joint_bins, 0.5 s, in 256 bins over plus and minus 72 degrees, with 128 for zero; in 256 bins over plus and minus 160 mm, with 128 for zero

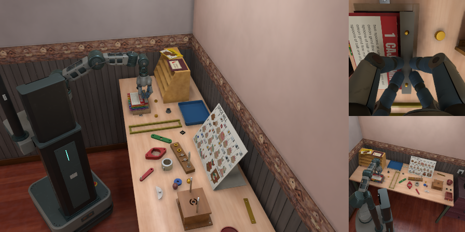R joints 85 32 57 48 1 74 48, -162 -635 100, -1 0 -100, -97 -25 0, 19, tips 0 -20 158, 19 0 158, 0 19 159, -20 0 159. Torso joints 582. Base. Camera -1489 356 1184, 57 -55 -61, -69 -73 1

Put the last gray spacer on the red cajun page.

128 128 129 128 128 127 128 8 128 116 133 144 128 136 128 145 137 112 128 136 128 128 128 128
